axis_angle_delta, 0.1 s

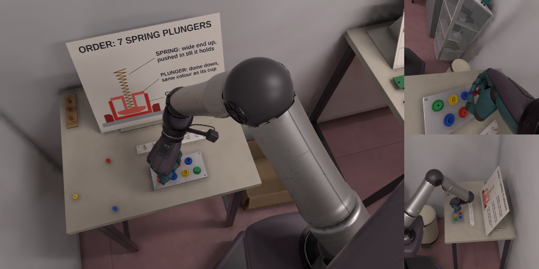R 330 345 38, 0 0 -100, -82 57 0, 1, tips 18 34 106, 19 56 108, 7 44 71, -10 41 63, -22 39 57. Base. Camera -7 271 898, 47 -3 -88, -10 -100 -2

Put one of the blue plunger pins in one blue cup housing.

position: 0.0 0.1 -1.2; gripper: 0.0; thumb: 0.0 0.1 -0.1; index: 0.0 -0.1 -0.1; middle: 0.0 0.0 0.0; ring: 0.0 0.0 0.1; little: 0.0 0.0 0.0
base: 0.0 0.0 0.0
